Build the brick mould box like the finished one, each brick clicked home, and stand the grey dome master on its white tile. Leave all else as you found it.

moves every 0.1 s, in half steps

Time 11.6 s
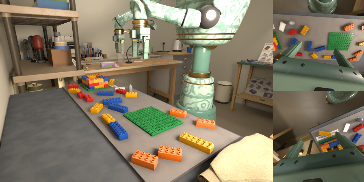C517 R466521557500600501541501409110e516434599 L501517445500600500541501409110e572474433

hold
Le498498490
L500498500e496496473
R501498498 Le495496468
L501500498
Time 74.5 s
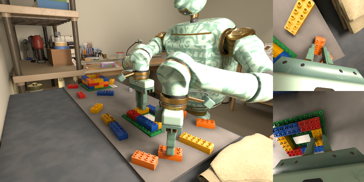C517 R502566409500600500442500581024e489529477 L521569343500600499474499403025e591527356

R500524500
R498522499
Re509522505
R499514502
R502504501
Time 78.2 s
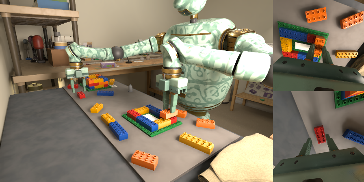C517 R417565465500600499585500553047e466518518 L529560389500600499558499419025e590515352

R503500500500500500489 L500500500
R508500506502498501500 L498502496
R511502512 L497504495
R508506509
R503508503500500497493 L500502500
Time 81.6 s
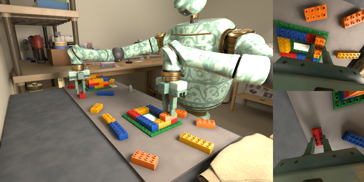C517 R419568466500600500584500554024e466521520 L528563388500600499558499418025e591516352

L499500502500500500505
hold
hold
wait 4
L500502497
hold
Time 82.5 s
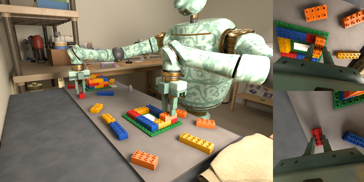C517 R419568466500600500584500554024e466521520 L528563388500600500558500418030e591516352

hold
hold
R500490500 L500490500
R503476500 L500478500500502500506
R516464493500508500500 L507472501500510500500
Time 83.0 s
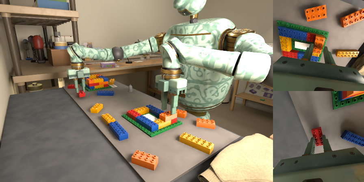C517 R419565466500600500585500553024e466519521 L528560388500600500556500417036e591515352

R535462482500516500500 L518474499500520500506
R558464467501528498500 L530476498500536500500
R580468454501538498500 L538478497500550500507e529500495
R598472445501546498500 L547478499500562500500e537504496
R610478440501552498500 L552480498500570500500e544502497
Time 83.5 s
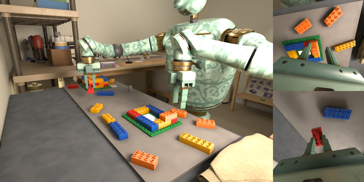C517 R439557454499600500598501522024e465515521 L538553387499600500514500401048e598513350

R615482436500556497500 L554480497500572497500e545496495
R618486436500556497500 L554482497500570497500e547498496
R615490436501556498500 L548484498501564498500
R617492435501556498500 L542484498500556500500
R617496435500554497500 L531486499500542500500
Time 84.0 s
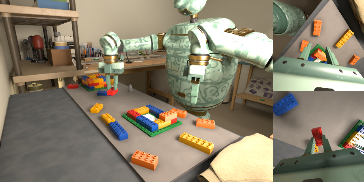C517 R471554436500600501595500469024e466507509 L551549386499600500456500410048e610512349

R615498436498554499500 L521488499498526499500
R614500435500556500500 L510492500500512497500
R613500436500554500500
R603500442498550499500e539482426 L500500500500500500500
R590502449498544499500e540490434
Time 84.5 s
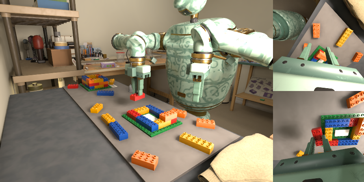C517 R498554420500600501572501430024e474500487 L553548386500600500448500415048e612511349

R568502463498532499500
R544502477500520500500
R522500489498510499500
hold
R500500500
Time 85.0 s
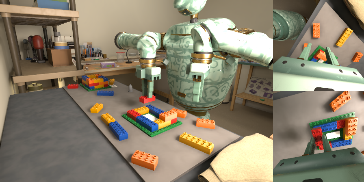C517 R509555414500600500558500419024e479498480 L553548386500600500448500414048e612511349

hold
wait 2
L502498501
L503498503
hold
hold
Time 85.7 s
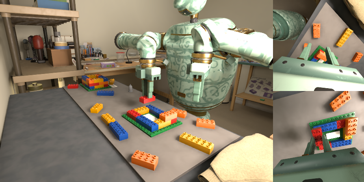C517 R509555414500600500558500419024e479498480 L553547386500600500448500414048e613511349

hold
R500510500
R500522500
R500528500
R500524500
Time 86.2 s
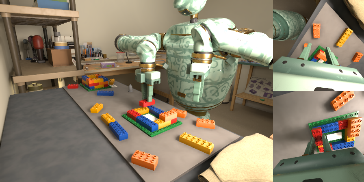C517 R509560414500600500558500419024e479501479 L553548386500600500448500414048e613511349

R500516500
R502508501
R502504501
hold
hold
R502508501500498500500
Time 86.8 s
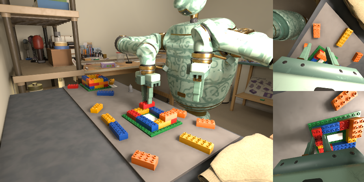C517 R508561414500600500558500419024e479502479 L553547386500600500448500414048e613511349

R500516500
R500520500
R500524500
R500524500
hold
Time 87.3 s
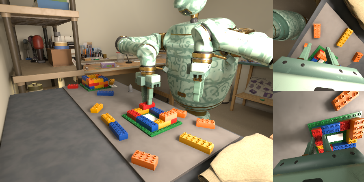C517 R509562414499600499559500419024e480503479 L553547387500600499448500414048e613511349

R500512500
R502502501
R502500501
R502500501501500498510
R502500501501500498505
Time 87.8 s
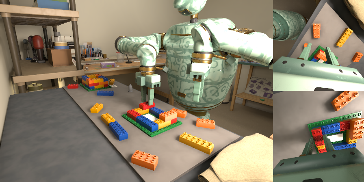C517 R509563414500600500559500419034e480503479 L553547386500600500448500414048e613511349

hold
R500498500
R500498500500500500497
hold
hold
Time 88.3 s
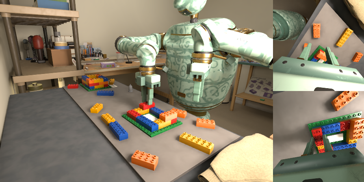C517 R509562414500600500559500419028e480503479 L553547386500600500448500414048e613511349

hold
hold
R502484501 L500530500
R499472504499500502507 L500562500
R487470513 L502572501
R473472524498504499507 L502564501e513546513
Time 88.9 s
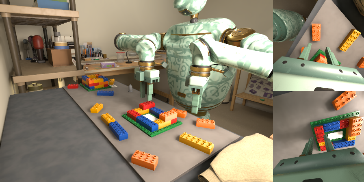C517 R507558415499600500559500419035e478499481 L553558386500600500448500414048e615518351

R454478545500506497500 L502538501
R437482562501508498506e458492569
R422484576502510501500e455496585
R411486585502512501500
R409490588501512498500
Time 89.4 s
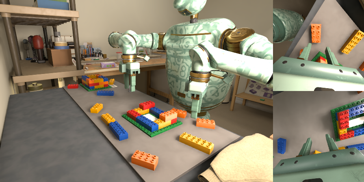C517 R487552435500600499551499414048e467497501 L553563386500600500448500414048e616522352

R407492590501512498500
R407492590502514501500
R407494587502514501500
R407496587502512501500
R407498590502512501500e502512587 L500500500
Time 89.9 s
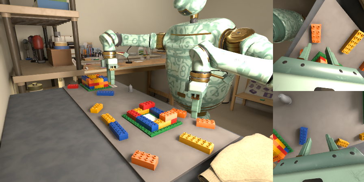C517 R461551459500600499540499408048e463497529 L553563386500600500448500414048e616522352

R409498588502512501500
R409500588502512501500
R407500587502512501500
R409500588500514500500
R409500588500514500500
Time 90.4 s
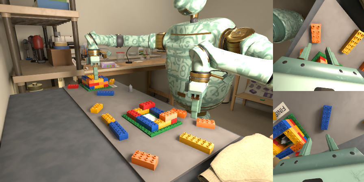C517 R436551484501600499528499404048e466499548 L553563386500600500448500414048e616522352

R410500587502512501500
R408502585502512501500
R410502584502512501500
R419502579500510503500
R431502567500510503500
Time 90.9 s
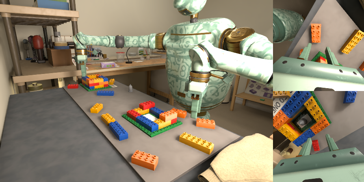C517 R412552508501600499517499402048e468501554 L553563386500600500448500414048e616522352

R447500550502508501500
R465500531502504501500
R483500515
hold
hold
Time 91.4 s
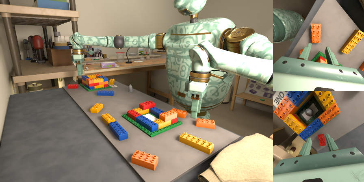C517 R406552514501600500515500401048e467501551 L553563386500600500448500414048e616522352

hold
hold
hold
R501498498
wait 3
R501496498 L502498501
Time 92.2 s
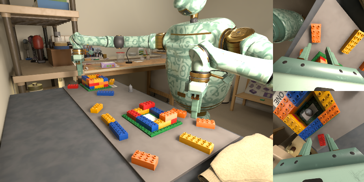C517 R406552513500600500514500401048e467501551 L553563386500600500448500414048e616522352

Re497504503 Le497504495
Re495512506 L500498500e492508491
Re495518506 L500498500e492510488
Re495518506 Le492510488
Re493520505 Le490512487
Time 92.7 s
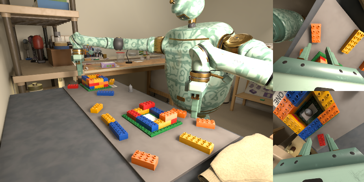C517 R406552513500600500515500401048e466504553 L553563386500600500448500414048e614524350

R500498503e493520505 L502500501e490510490
R500500500e496516502 L500502500e493508492
R500500500 Le495506496
hold
hold
hold
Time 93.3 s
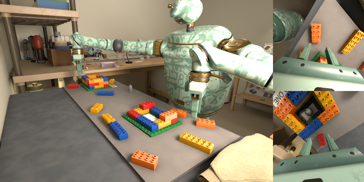C517 R406552513500600500514500401048e465508553 L553563386500600500448500414048e612525348

hold
R488502496
R472504490500502500500
R450510483
R437518480500500503500
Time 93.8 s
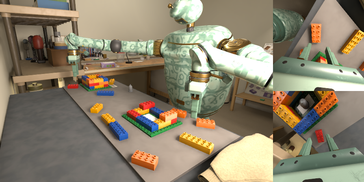C517 R397553511501600500514499401048e462508545 L553563386500600500448500414048e612526348

R447530483
R465540490
R481548498
R494548501
R499530502
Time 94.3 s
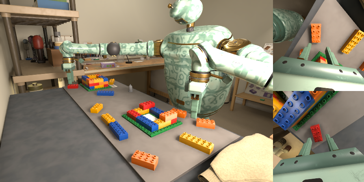C517 R391565509500600500514500401048e460512530 L553564386500600500448500414048e612526348

hold
hold
hold
R506500505500500500488 L493478518
R514504508 L483458537
R511508509 L470452560502502501500
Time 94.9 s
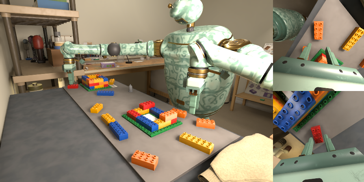C517 R391565509500600500514500401036e460513534 L552560389500600500448500414048e606523347

R505510504500500500493 L463454575
R501512498 L467456563
R501512498 L479462545e438452507
R502506501 L491478524e471470505
R502502501500500500471 L497492507e493490502
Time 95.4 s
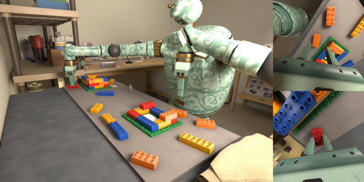C517 R392569510500600500514500401029e460515535 L544549404500600500448500415048e587512348

hold
hold
hold
R502498501
R502472501
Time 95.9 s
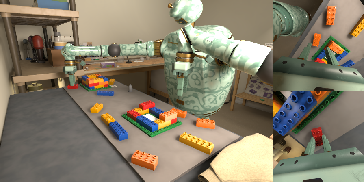C517 R392569510500600500514500401024e460515535 L544549404500600500448500415048e587512348

R504442498
R514428486500498500500 L503498500
R527428473500496500500
R548432454500494500500
R566438437500492497500e507468523
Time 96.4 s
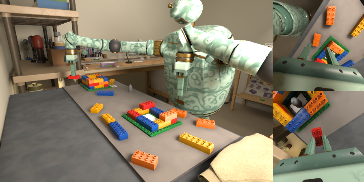C517 R400549502498600500517500402024e461508539 L544549404500600500448500415048e587512348

R580448423500490497500
R589458415500488497500
R594468409500488497500
R594478409500488497500
R594486409500488497500
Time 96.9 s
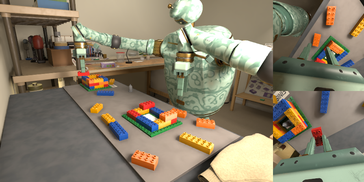C517 R424540478499600501528501404024e461501538 L544549404500600500448500415048e587512348

R594490409498488499500
R594498409498488499500
R594502409500488497500
R594508409500488497500
R594510409498488499500
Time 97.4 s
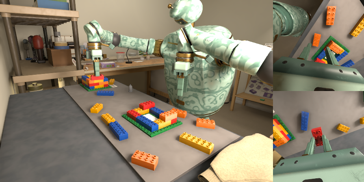C517 R446540455500600501538501407024e460497524 L544549404500600500448500415048e587512348

R593512410500488500500
R594516409500488500500e512506412
R594518409498488499500
R593518410498488499500
R593518410497490500500
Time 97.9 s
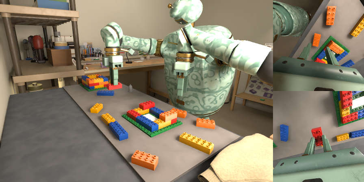C517 R474545427500600501549501413024e465497500 L544549404500600500448500415048e587512348

R591520412497490500500
R582520420498490499500
R571520431498490499500e542520426
R551520449497492500500
R535516466
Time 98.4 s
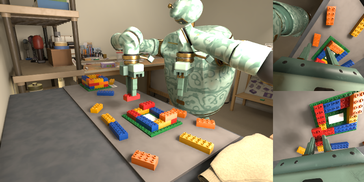C517 R492551409500600501556501417024e475500479 L544549404500600500448500415048e587512348

R517508483500498500500
hold
hold
hold
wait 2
R500498503
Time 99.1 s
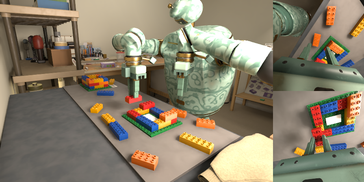C517 R494552406500600501557501418024e477501476 L544549404500600500448500415048e587512348

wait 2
R502500501
hold
B500501500
B500507500
B500519500
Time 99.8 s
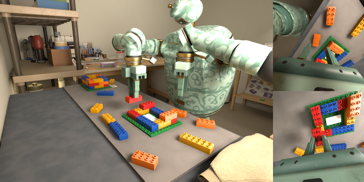C517 R494552406500600500557500418024e478501475 L545549404500600500448500415048e587512347

B500532500
B500542500
B500547500
B500547500
B500544500
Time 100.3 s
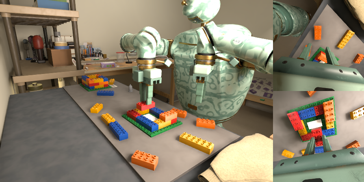C517 R507552387500600501557501418024e490501457 L557549384500600500448500415048e600512328

B500537499
B500526499
B500512500
hold
hold
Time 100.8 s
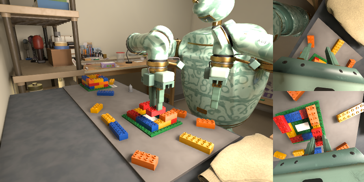C517 R513552377500600501557501418024e497501447 L564549375500600500447500415048e606512318

hold
hold
hold
hold
hold
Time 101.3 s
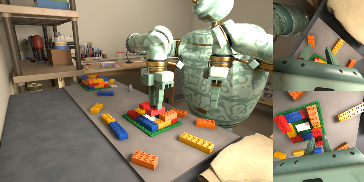C517 R513552378500600501557501418024e497501447 L564549375500600500447500415048e606512319

hold
R500504503500498500500
R501510506498496499500
hold
R500502503
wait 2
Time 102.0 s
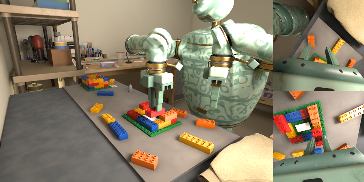C517 R513554378500600500558500419024e496502448 L564549375500600500447500415048e606512319

R504518501
R506536499
R506532499
R504522501
R503514503
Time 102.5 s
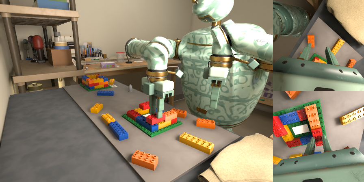C517 R514560378500600500558500419024e496506448 L564549375500600500447500415048e606512319

R500508503
hold
hold
hold
R500502503500498500500
hold
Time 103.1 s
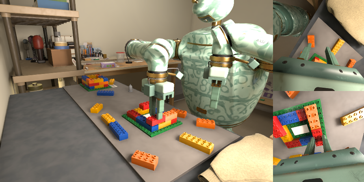C517 R514561378500600499559500419024e495507448 L564549375500600500447500415048e606512319

R500502503500500500500
R502500501
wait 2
R502508501
R500514500
R500520500
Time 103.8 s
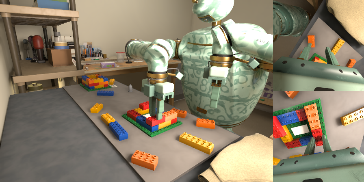C517 R514562378500600499558499419024e495507448 L564549375500600500447500415048e606512319

R500524500500500500500
R498524499
hold
R500512500
R502502501
